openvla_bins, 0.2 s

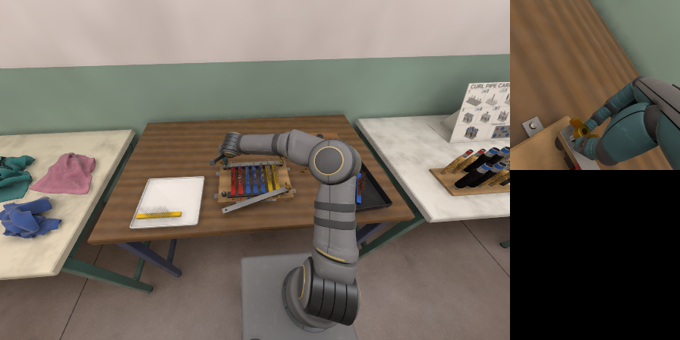R -130 -37 776, -3 62 78, -41 -72 56, 4, tips 13 27 104, 13 50 106, 6 37 56. Base. Head -4 50. Camera 636, 0 -64 -77

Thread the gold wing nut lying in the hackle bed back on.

128 129 129 128 128 128 0 128 128 128 128 128 128 128 128 128 128 128 128 128 128
